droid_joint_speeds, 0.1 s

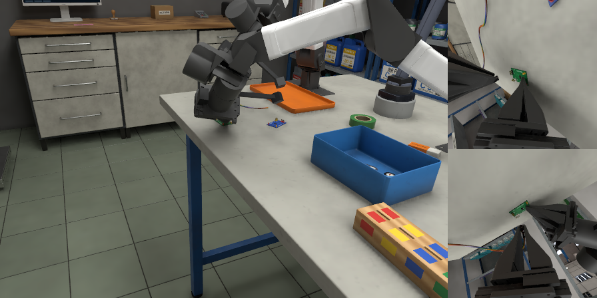R joints 24 8 121 8 97 34, 450 -123 55, 67 17 -72, 10 94 31, 9. L joints 31 60 50 44 52 23, 471 -87 13, -2 -71 -70, 30 67 -68, 0. Camera 811 642 326, -38 -82 -44, -91 41 2

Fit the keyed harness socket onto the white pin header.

[0.20, -0.01, 0.24, -0.54, 0.43, -0.78, 1.00, 0.00, 0.00, 0.00, 0.00, 0.00, 0.00, 1.00]
